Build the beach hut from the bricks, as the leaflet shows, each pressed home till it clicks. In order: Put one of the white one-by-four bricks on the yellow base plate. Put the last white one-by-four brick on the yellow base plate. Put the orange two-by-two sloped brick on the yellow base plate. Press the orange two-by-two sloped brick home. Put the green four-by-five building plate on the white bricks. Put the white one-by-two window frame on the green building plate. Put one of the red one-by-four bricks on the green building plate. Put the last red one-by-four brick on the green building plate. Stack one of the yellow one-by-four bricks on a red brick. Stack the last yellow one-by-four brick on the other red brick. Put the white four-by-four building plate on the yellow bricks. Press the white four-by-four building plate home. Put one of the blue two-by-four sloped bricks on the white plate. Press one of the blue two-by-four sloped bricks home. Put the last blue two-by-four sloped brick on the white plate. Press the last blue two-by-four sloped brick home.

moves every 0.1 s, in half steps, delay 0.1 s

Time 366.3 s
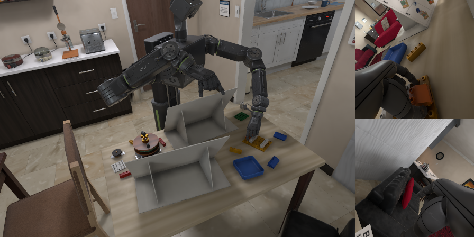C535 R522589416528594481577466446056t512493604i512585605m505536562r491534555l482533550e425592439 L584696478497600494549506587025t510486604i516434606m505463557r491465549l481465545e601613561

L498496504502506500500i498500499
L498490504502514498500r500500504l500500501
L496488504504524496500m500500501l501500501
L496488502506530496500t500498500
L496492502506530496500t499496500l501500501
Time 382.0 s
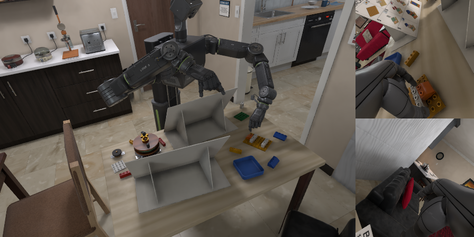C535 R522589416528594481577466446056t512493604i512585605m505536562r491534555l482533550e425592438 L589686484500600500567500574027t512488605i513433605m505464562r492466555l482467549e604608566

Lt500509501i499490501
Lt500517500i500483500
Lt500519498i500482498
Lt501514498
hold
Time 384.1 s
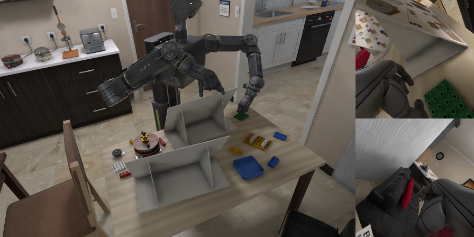C535 R522589416528594481577466446056t512493604i512585605m505536562r491534555l482533550e425592438 L585689529501600499578500563015t514479590i514440591m505464562r492466555l482467549e605605604

Lt500500501r500500501
L498500506502500500500t500497500
Lt500493498i501508497m500500499r500500499l501500499
Lt500499500i500501500m500499500r500499500l501500500
Li500499500
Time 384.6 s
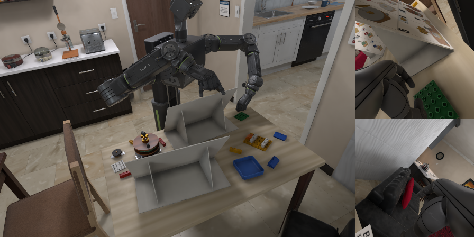C535 R522589416528594481577466446056t512493604i512585605m505536562r491534555l482533550e425592438 L585690534500600500579500561010t514478590i515445591m505464562r492467555l482467550e604604607

L500500502r500500501
L500512500
L500528498
L500546498
L500554500
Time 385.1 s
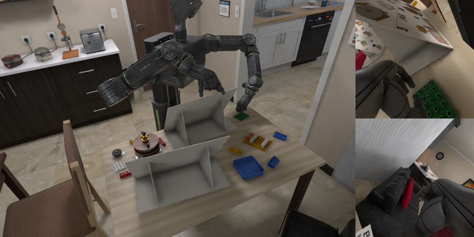C535 R522589416528594481577466446056t512493604i512585605m505536562r491534555l482533550e425592438 L585692534500600500579500561011t514478591i515444591m505463563r492466556l482467550e604607606

L500550500
L498540502
L498522502
L498510502
hold
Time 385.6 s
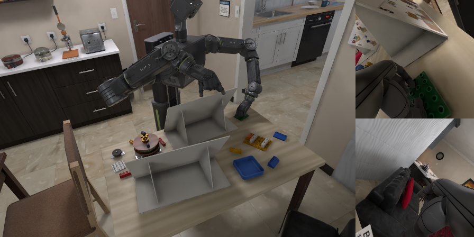C535 R522589416528594481577466446056t512493604i512585605m505536562r491534555l482533550e425592438 L585701534500600500579500561011t514478590i515444591m505463563r492466556l482467550e604611604

Lt500497500i500502501
Lt500495500i500504501
hold
Lt500501500i501505500
Lt500501500i500501500
Lt500498499i500503498m500501499r500500498l500500499
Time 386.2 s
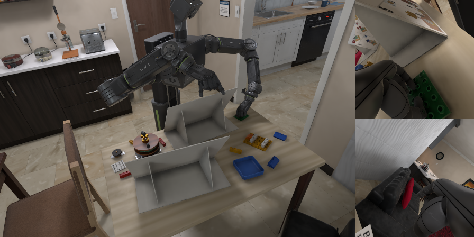C535 R522589416528594481577466446056t512493604i512585605m505536562r491534555l482533550e425592438 L585701534500600500579500561008t514476591i515447592m506463563r492466556l482467550e604611603

Lt500495499i500503498m500500497l500500498
Lr500500497
Li501504499m500500497l500500498
Lm500500497r500500498l500500498
Lr500500498
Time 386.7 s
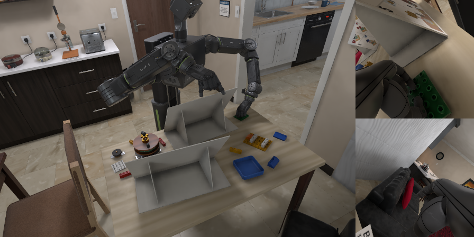C535 R522589416528594481577466446056t512493604i512585605m505536562r491534555l482533550e425592438 L585701534500600500579500561007t515476590i515448591m506463559r492466553l482467548e604611603

Lm500500497r500500498l500500498
hold
L498500502m500500497r500500498l500499498
hold
L500498502
L500496502
L500492502t500496498r500499499l500500499
L498484502i500504498
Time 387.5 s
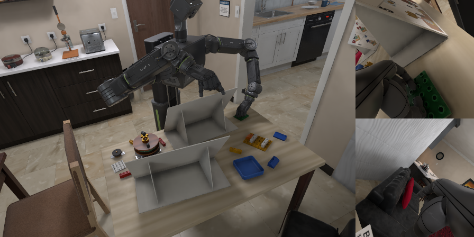C535 R522589416528594481577466446056t512493604i512585605m505536562r491534555l482533550e425592438 L585701534500600500579500561007t514476591i515449592m506463554r492467550l482466545e604611604

L500468500e502480506
L502454498500496500500m500500501r500499500e504468506
L514454484500484500500t501496498
L526464470500470500500
L536476456500460500500
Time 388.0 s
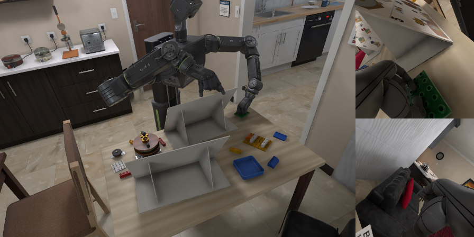C535 R522589416528594481577466446056t512493604i512585605m505536562r491534555l482533550e425592438 L586694533500600500577500563007t514475591i515449592m506463555r492465549l482466544e605607605

L540486452500456500500m500500499
L540490450500456500500i501505498
L540492452498456500500t500495498r500499499e508488468
L540492452498456500500
L540492452498454500500
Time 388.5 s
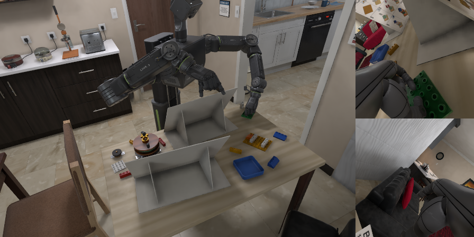C535 R522589416528594481577466446056t512493604i512585605m505536562r491534555l482533550e425592438 L594691522500600501554500584007t515475591i515449592m506463554r492465549l482466544e606604600

L538492450500454498500e508478458
L534492450500454498500e508476450
Re500498500 L528494450500456498500e506472444
L522492448500456498500e504474444
L516492446500456500500
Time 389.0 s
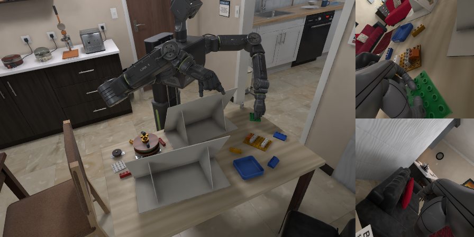C535 R522589416528594481577466446056t512493604i512585605m505536562r491534555l482533550e425592438 L602690511500600501523499597006t514475591i515449592m506463554r492464548l482466544e607599591

L510492446500456500500
L508492446498454500500
L506492444498454498500
L502492444498452498500
L496492442500454498500
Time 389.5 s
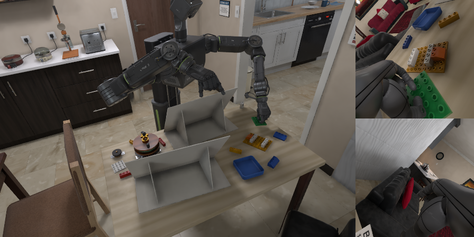C535 R522589416528594481577466446056t512493604i512585605m505536562r491534555l482533550e425592439 L604688499499600501490499600006t514475591i515450592m506463554r492464548l482466544e607604584

L492492442500454498500
L485492440498454498500
L481492440498454498500
L479492440498454498500e483526436
L480492442500454500500
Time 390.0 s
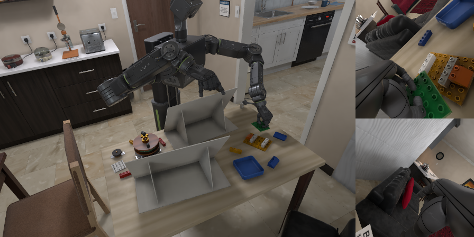C535 R522589416528594481577466446056t512493604i512585605m505536562r491534555l482533550e425592439 L602687486499600500458499591006t514475591i515450592m506463554r492464548l482466544e605613576

L479494440500454500500
L479496440500454500500
L482502444500458498500
L486514460500470498500
L490528480500482498500
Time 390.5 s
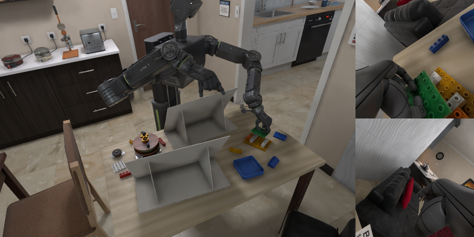C535 R522589416528594481577466446056t512493604i512585605m505536562r491534555l482533550e425592439 L598686472499600500430499571006t514475591i515450591m506463554r492464548l482466544e599618560

L496526494
hold
hold
hold
hold
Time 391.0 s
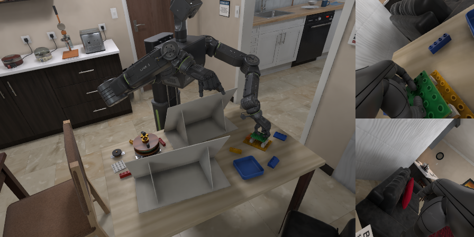C535 R522589416528594481577466446056t512493604i512585605m505536562r491534555l482533550e425592438 L597690469500600500424500566006t514475591i515450591m506463554r492464548l482466544e596621555

L498508502502500494500
L498516502502502490500
L498518502
L498514502
L500510502500500498500
L500510502
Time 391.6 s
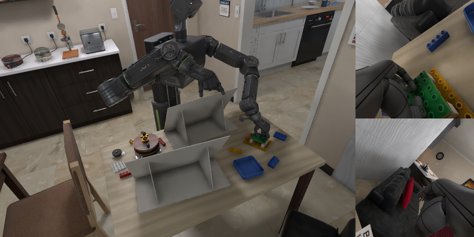C535 R522589416528594481577466446056t512493604i512585605m505536562r491534555l482533550e425592439 L596693469504600501425502566006t514475591i515450591m506463554r492464548l482466544e595623554

L500512502e496502492
L498518504
L498524502
L500528502
hold
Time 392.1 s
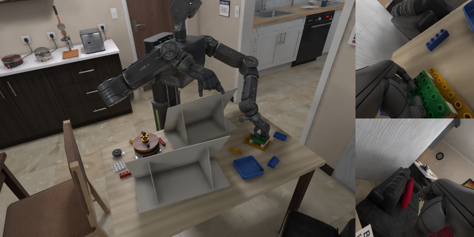C535 R521589417528594481577466446056t512493604i512585605m505536562r491534555l482533550e425592438 L596694469505600501425503566006t514475590i515449591m506463554r492464548l482466544e594623553

hold
L500512502
L500504502
L500502502
hold
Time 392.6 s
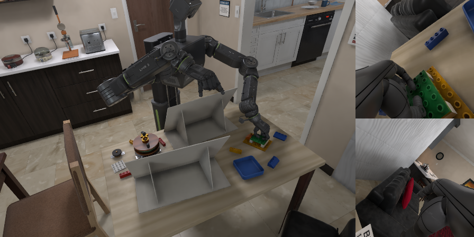C535 R521589416528594481577466446056t512493604i512585605m505536562r491534555l482533550e425592438 L596695469504600501425502566006t514475590i515449591m506463554r492464548l482466544e594624553

hold
hold
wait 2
Lt500497499i500502499m500500502r500501501l501500501
Lt500501500i499497500m500500505r499500503l500500501
Lt500503501i499494501m500499506r500501504l500500504
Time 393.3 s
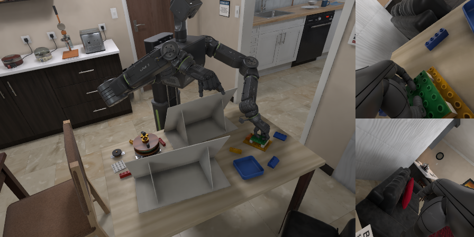C535 R522589416528594481577466446056t512493604i512585605m505536562r491534555l482533550e425592438 L597695469504600501425503566006t514475590i515449591m506463554r492464548l482466544e594624553

Lt500504501i499494501m500500505r500501503l500501503
L500502504i499493501m500500502r500500502
Lt500505501i499493501m500500502r500500502l500500501
Li499493502l500500501
Lt500506502i499493502m500500502r500500502l500500501
Li499493502l500500501
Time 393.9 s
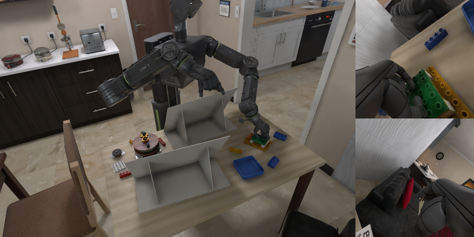C535 R522589416528594481577466446056t512493604i512585605m505536562r491534555l482533550e425592438 L596695469504600501425502566008t514476589i515446590m506463562r492465554l482467548e594624553

L502500502t500506503i499492502l500500501
L502498502i498492502r500501501
Lt499507502i498491502
L500496504i500499500l501501501
L500492504t500499500i500503499m500500499r500500499l501501500
L500480504t501496499i501506498m500500497r500500497l501500498
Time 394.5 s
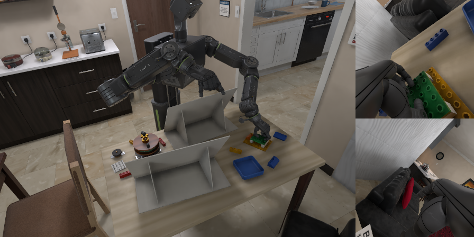C535 R522589416528594481577466446056t512493604i512585605m505536562r491534555l482533550e425592438 L596694469504600501425502566016t514480590i514440592m506463563r492466555l482467550e594623553

L500466504
L498458502i501503499m500500497
L498462502t500502501i500498501m500500502r500500503l500500502e508476500
L500474502t500502501r500500502l500500501
Ll500500501
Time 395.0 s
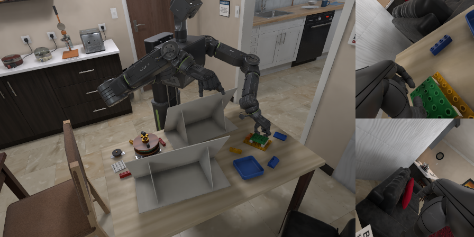C535 R522589416528594481577466446056t512493604i512585605m505536562r491534555l482533550e425592438 L596687469505600501425503566010t514477590i515445590m506463560r492466554l482467548e596620554

Lr500500501l500500501
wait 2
Lt500501501i499499502
Lt500506507i498493509
Lt501516513i498481513
Lt500524513i499474511
Lt499524507i500478504
